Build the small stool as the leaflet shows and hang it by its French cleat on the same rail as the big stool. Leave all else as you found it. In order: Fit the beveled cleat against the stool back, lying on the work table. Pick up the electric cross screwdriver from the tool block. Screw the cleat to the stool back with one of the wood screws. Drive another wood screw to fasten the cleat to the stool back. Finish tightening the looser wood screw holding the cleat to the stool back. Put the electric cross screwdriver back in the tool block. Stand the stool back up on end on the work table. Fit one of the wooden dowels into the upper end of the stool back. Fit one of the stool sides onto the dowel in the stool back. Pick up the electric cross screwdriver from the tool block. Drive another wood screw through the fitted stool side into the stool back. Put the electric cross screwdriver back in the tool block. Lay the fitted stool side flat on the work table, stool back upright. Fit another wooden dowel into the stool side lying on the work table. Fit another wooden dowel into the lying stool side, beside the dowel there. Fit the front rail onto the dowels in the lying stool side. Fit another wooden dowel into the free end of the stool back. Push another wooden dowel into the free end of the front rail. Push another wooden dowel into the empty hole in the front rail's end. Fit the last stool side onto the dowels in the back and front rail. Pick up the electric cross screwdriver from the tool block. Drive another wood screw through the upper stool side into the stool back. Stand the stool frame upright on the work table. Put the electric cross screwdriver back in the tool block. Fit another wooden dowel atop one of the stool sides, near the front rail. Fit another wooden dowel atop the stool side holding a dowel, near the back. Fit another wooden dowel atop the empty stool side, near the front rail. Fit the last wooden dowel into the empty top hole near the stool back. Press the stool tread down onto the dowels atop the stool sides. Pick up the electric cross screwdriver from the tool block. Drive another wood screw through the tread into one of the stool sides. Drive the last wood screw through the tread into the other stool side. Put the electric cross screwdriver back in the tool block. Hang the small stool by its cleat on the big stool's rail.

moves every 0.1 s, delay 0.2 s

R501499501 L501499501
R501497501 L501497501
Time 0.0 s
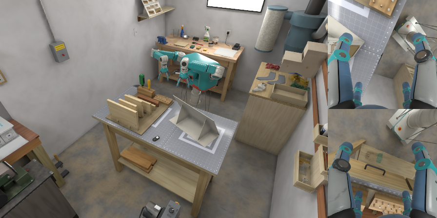C539 R501757700500600500561500420126t500427623i572500623m500572623r428500623e475714767 L546727619500600500440500580126t500573623i573500623m500427623r427500623e616687605

R501493501e499499499 L501492501e498501497
R500487500e499496498 L501486501e497498495
R501482500e499491498 L501482500e497493495
R501477501e500487498 L501478500e497489496
R501473501e500483498 L501473501e496487497
R501472500e501481498 L501472501e496485498
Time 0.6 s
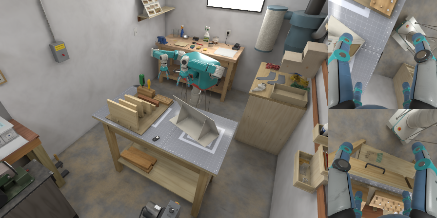C539 R501752700500600500561500420126t500427623i572500623m500572623r428500623e475712766 L546722619500600500440500580126t500573623i573500623m500427623r427500623e615686603

R501475501e500482499 L501476501e498484499
R501478501e500484499 L501478501e498484499
R501479501e500483499 L501478501e498485499
R500480500e500484499 L500479500e498485499
R500480500e500484499 L501481500e498485498
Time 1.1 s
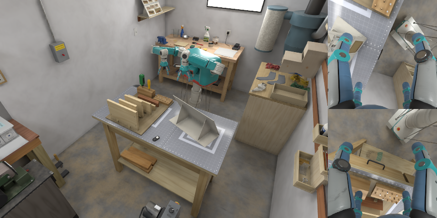C539 R501738700500600500561500420126t500427623i572500623m500572623r428500623e475703766 L546709619500600500440500580126t500573623i573500623m500427623r427500623e613677602

R501479501e500483499 L501480501e499484498
R501478501e500482500 L501478501e499483499
R501478501e500483499 L501477501e498484499
R501478501e500483499 L501478500e498484499
R501479500e500483499 L501480500e498484499
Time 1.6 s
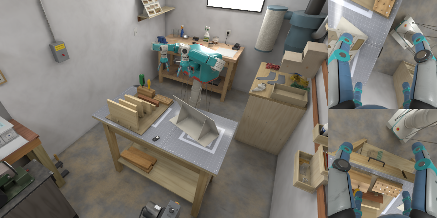C539 R501728700500600500561501420126t500427623i572500623m500572623r428500623e476693765 L546698619500600500440500580126t500573623i573500623m500427623r427500623e612669602

R501480500e500483499 L501480501e498485499
R501481501e500484499 L501481501e498486498
R501479501e500484499 L501479501e498485498
R501478501e500483499 L501478501e497484499
R501480501e500485499 L501480501e498486499
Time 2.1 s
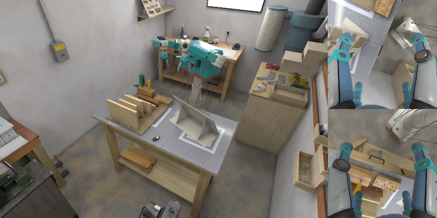C539 R501717700500600500561500420126t500427623i572500623m500572623r428500623e476684765 L546688619500600500440500580126t500573623i573500623m500427623r427500623e611660601

R501485501e500488499 L501485501e498489498
R501491501e500493499 L501491501e498494497
Re500498499 Le498499498
L501498500
hold
